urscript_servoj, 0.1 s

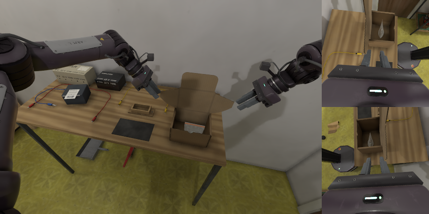R joints 106 36 -113 58 -67 51 -148, 626 -199 215, 0 59 -81, 100 0 0, 26. L joints 111 34 -124 67 -44 54 -128, 629 152 205, 0 -62 -79, -100 0 0, 26. Torso joints 742. Base. Head 13 44. Camera 136 19 617, 70 16 -70, 22 -97 0
servoj([1.8569, 0.6294, -1.9722, 1.0209, -1.1611, 0.8906, -2.5830]) # right
rq_move(195) # right
servoj([1.9312, 0.5966, -2.1649, 1.1714, -0.7639, 0.9338, -2.2318]) # left
rq_move(195) # left
set_torso([0.742])
set_base([0.000, 0.000, 0.0000])
set_head([0.2253, 0.7689])

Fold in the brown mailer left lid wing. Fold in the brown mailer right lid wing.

servoj([1.8251, 0.4452, -2.0967, 0.7525, -1.1304, 1.0482, -2.6352]) # right
servoj([1.8902, 0.4736, -2.2102, 0.9648, -0.7418, 1.0415, -2.2506]) # left
set_base([0.000, 0.000, -0.0002])
